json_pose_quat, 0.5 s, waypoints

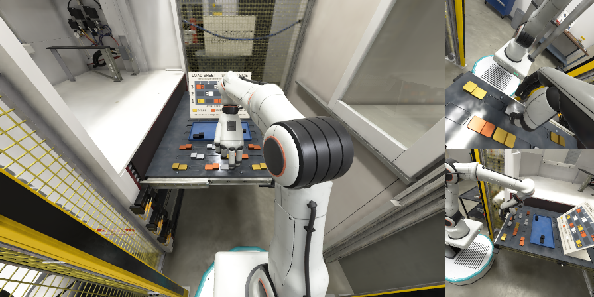R 488 110 93, 10 1 -100, -100 1 -10, 49, tips 21 32 176, 33 102 178, 9 102 178, -14 57 87, -31 57 80. Base. Head 0 42. Camera 25 157 562, 74 0 -67, 0 -100 0
{"arm": {"position": [0.488, 0.110, 0.093], "rotation": [0.038, -0.703, 0.710, -0.029], "gripper": 0.049, "thumb": [0.021, 0.032, 0.176], "index": [0.033, 0.102, 0.178], "middle": [0.009, 0.102, 0.178], "ring": [-0.014, 0.057, 0.087], "little": [-0.031, 0.057, 0.080]}, "base": [0.000, 0.000, 0.000], "head": [0.002, 0.732]}

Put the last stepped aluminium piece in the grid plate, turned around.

{"arm": {"position": [0.448, 0.070, 0.165], "rotation": [0.112, -0.697, 0.701, -0.103], "gripper": 0.050, "thumb": [0.021, 0.031, 0.176], "ring": [-0.014, 0.057, 0.094], "little": [-0.030, 0.056, 0.084]}}
